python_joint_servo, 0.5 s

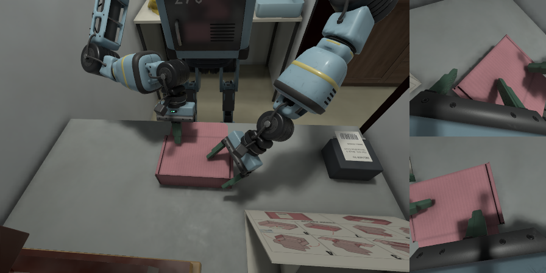R joints 51 22 -66 106 24 -94 68, 444 -75 875, 41 -2 -91, -3 -100 0, 0. L joints 100 18 -140 75 11 16 95, 542 60 861, 21 -65 -73, -85 -49 18, 90. Torso joints 510. Base. Camera 814 59 1390, -60 -7 -80, -7 100 -4
right.servo_j([0.890, 0.376, -1.150, 1.847, 0.421, -1.638, 1.190])
right.gripper.move(0.000)
left.servo_j([1.748, 0.317, -2.446, 1.306, 0.196, 0.280, 1.661])
left.gripper.move(0.090)
torso.move(0.510)
base.move(0.000, 0.000, 0.000)

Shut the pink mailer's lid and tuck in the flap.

right.servo_j([0.889, 0.167, -1.223, 1.856, 0.386, -1.816, 1.324])
left.servo_j([1.746, 0.313, -2.446, 1.308, 0.193, 0.271, 1.662])
